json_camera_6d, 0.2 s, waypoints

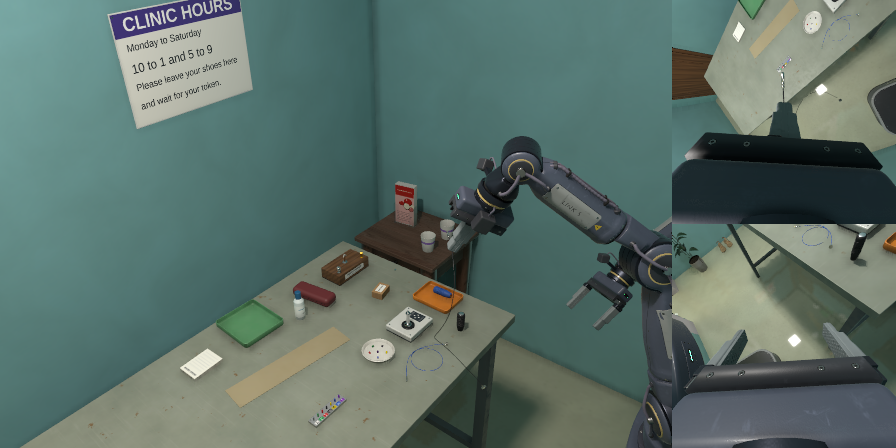R 689 250 1550, -66 74 12, -20 -33 92, 110. L 238 41 1120, -39 68 61, 92 34 21, 0. Base. Camera 1994, -7 -86 -50
{"right": {"position": [0.689, 0.250, 1.550], "rotation": [-0.719, -0.586, -0.373, -0.205, -0.335, 0.920], "gripper": 0.110}, "left": {"position": [0.238, 0.041, 1.120], "rotation": [0.067, -0.646, 0.761, 0.917, 0.341, 0.209], "gripper": 0.000}, "base": [0.000, 0.000, 0.000]}

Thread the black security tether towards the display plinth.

{"right": {"position": [0.689, 0.250, 1.550], "rotation": [-0.718, -0.587, -0.374, -0.205, -0.335, 0.919], "gripper": 0.110}, "left": {"position": [0.238, 0.040, 1.121], "rotation": [0.065, -0.648, 0.759, 0.916, 0.341, 0.213], "gripper": 0.000}, "base": [0.000, 0.000, 0.000]}
